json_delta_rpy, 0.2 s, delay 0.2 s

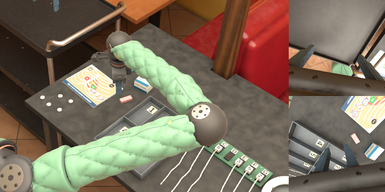R 630 -181 949, 0 -1 -100, 79 62 -1, 34. L 819 341 1001, 0 0 -100, 0 -100 0, 110. Camera -418 -920 2204, 60 36 -71, 55 -83 5

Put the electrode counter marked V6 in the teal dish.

{"right": {"position": {"x": 9.8, "y": 30.3, "z": -22.8}, "rotation": {"roll": 0.2, "pitch": 0.1, "yaw": -8.5}, "grip": 0.24}, "left": {"position": {"x": 0.2, "y": 0.2, "z": -0.3}}}
